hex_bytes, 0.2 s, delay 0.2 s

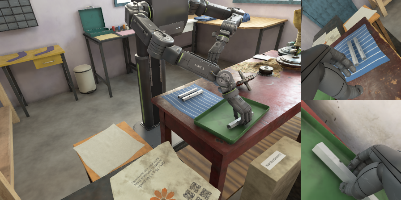R 351 529 662, 4 100 4, 68 0 -74, 19, tips 14 25 104, 18 58 105, 3 55 105, -11 53 102, -23 54 92. L 324 409 1041, 0 100 0, 75 0 66, 26, tips 12 -20 105, 18 -58 105, 3 -59 105, -10 -59 102, -23 -61 92. Base. Camera 1305, -4 52 85, 100 7 0

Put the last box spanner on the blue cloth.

80A7F770D800800800F4B800800800800800800800800800800800800800800800800800800800800800ADE800800800800800800800800800800800800800800800800800800
